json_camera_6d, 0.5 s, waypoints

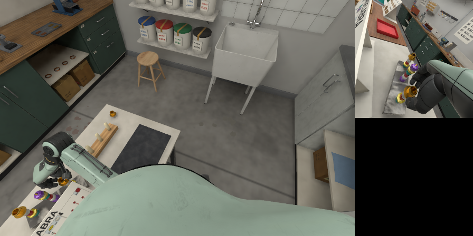R -517 275 700, 0 56 83, -92 33 -22, 37, tips 19 28 148, 31 84 150, 8 84 149, -13 48 80. Base. Camera 878, 0 -56 -83
{"arm": {"position": [-0.517, 0.275, 0.700], "rotation": [0.401, 0.761, -0.510, -0.916, 0.332, -0.225], "gripper": 0.037, "thumb": [0.019, 0.028, 0.148], "index": [0.031, 0.084, 0.150], "middle": [0.008, 0.084, 0.149], "ring": [-0.013, 0.048, 0.080]}, "base": [0.000, 0.000, 0.000]}

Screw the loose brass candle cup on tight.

{"arm": {"position": [-0.518, 0.274, 0.699], "rotation": [0.900, 0.361, -0.245, -0.436, 0.744, -0.507], "gripper": 0.018, "thumb": [0.019, 0.039, 0.148], "index": [0.031, 0.076, 0.150], "middle": [0.008, 0.077, 0.150], "ring": [-0.013, 0.049, 0.079]}, "base": [0.000, 0.000, 0.000]}
